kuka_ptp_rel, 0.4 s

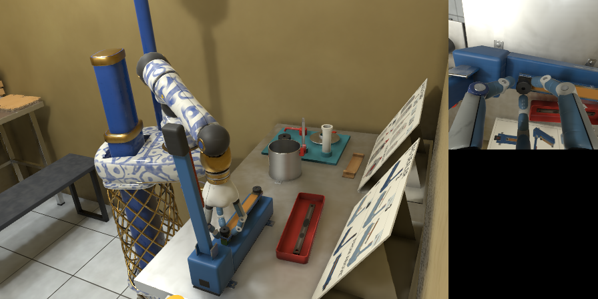R joints 86 50 37 75 -31 64 -97, 299 -510 907, 0 -1 -100, 63 78 -1, 34, tips 0 -25 147, 21 12 146, -22 13 147. Torso joints 511. Base. Camera 476 -1286 1533, -17 88 -45, 98 15 -10

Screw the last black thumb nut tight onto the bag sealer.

PTP_REL {A1 3.31, A2 2.26, A3 6.80, A4 0.16, A5 -6.09, A6 1.96, A7 -36.19}
GRIP(23.4)
SET_thumb({thumb_x 0.0, thumb_y 6.2, thumb_z 0.2})
SET_index({index_x -3.3, index_y -2.1, index_z 0.0})
SET_middle({middle_x 5.1, middle_y -3.1, middle_z 0.0})
